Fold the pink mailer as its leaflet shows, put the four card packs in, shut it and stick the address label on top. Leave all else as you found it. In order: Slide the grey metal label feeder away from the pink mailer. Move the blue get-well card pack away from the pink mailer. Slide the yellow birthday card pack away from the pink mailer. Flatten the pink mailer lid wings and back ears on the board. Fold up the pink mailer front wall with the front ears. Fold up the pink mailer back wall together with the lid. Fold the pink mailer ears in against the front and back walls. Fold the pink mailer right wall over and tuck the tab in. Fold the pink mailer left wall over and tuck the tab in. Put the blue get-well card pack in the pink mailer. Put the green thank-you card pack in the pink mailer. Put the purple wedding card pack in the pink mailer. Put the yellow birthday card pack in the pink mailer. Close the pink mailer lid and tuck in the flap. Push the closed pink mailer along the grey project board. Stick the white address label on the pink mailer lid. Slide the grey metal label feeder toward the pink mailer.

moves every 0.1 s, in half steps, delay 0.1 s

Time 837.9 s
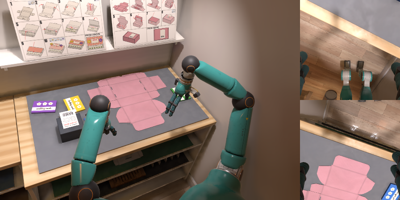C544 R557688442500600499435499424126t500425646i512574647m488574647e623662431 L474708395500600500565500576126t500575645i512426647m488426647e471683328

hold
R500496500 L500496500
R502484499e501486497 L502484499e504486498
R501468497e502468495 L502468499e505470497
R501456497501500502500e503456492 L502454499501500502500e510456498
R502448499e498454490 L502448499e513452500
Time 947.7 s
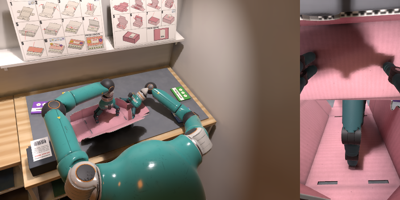C544 R487748475429550450442500582126t500402629i512603628m488595634e586733461 L470749468500600500589500546105t500561645i512439646m488439646e423682410

R495478504490500511500 Li500505501m500506502
R497478504491500513500i500497502 Lt500499501i500506501
R499480503492502511500t500504503i500498501m500497501
Lt500498500i500507501m500507502
R497496504498500501500i500498501 Lt500497500
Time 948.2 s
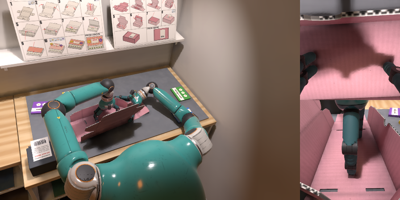C544 R486743476425538447442500582126t500404631i512598632m488591636e586735460 L470749468500600500589500546105t500562646i512439646m488440646e423682410

Rt500503502i500498501 Li500507501
Ri500498502 L498528501i500508501m500508502
Ri500498502m500499501 Lt500496501
Lt500495501m500509502
Ri500497502 Li500508501
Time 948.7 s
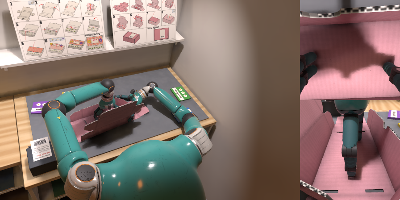C544 R486742476424537446442500582126t500407632i512597632m488588637e586735460 L470749468499600500589500546104t500562645i512440646m488440646e423682410

Li500508502m500510502
Lt500494501
L498508501i500509502m500511502
Rt500502502 L498466501t500493501
L495422498503502496500m500510502
Ri500498501 L488396493505504496500t500501500i500498500m500499500
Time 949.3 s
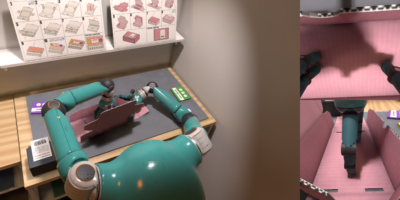C544 R486742476424537446442501582126t500407633i512596633m488588637e586735460 L470746468500600500589500546093t500557646i512447648m488447648e423680410

Rt500502501i500497501m500498501 L473408480507510492500t500503500i500494499m500494499
Rm500497502 L445436462516520486500m500492499
Rt500502501m500495503 L420462447522528481500t500502500i500496499m500494499
Rt500502502i500499501m500494503 L409480439524532480500m500497499
Rt500503502m500494503 L411486438526534479500e406510372
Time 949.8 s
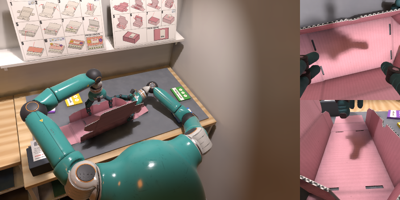C544 R486742476424538446442501582126t500408634i512593634m488587638e586735460 L458726460510599511594487533098t500558646i512443647m488443647e407672395

Rt500504503i500499501m500494503 L412490440525534477500
Ri500494504 L412490440526534479500
R500500500t500504503i500493504m500493504 L411494442528538480500
Rt500504503i500493504m500493504 L421502449534542484500t500507500i500493500m500493500
Rt500506503i500494503m500491504 L437512459541544488500t500510500i500489500m500490500
